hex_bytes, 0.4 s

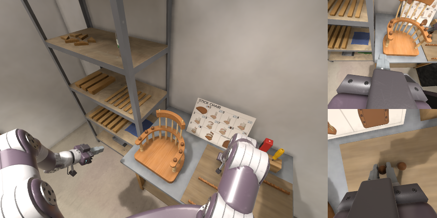R 406 949 486, 22 90 37, 86 1 -52, 24. L -339 700 424, 53 57 63, 75 3 -66, 0. Base. Camera 1773, 0 69 73, 100 0 0

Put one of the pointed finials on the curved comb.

9766D546A8357FC767FE1800800800800800800FFF800800800
